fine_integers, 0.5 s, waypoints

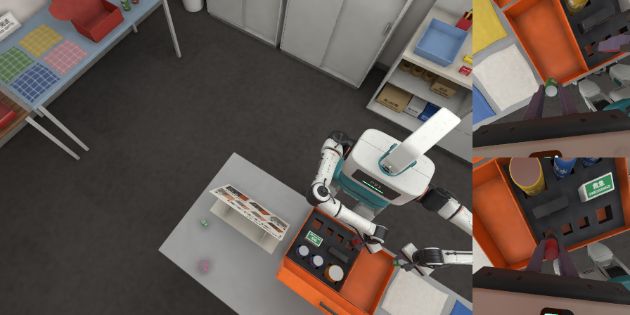R 329 108 140, 0 -1 -100, -49 -87 1, 29. L 311 300 198, 0 0 -100, -32 -95 0, 32. Base. Camera 836 -236 1675, -32 -25 -92, -59 81 -2
32866,10843,14006,30323,-7989,1,2908,31085,29972,19797,-30957,5152,-61,3190,0,0,0

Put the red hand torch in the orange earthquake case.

32910,11122,11806,30380,-7985,32,0,31062,29899,19858,-31025,5070,4,0,-11,-2,1
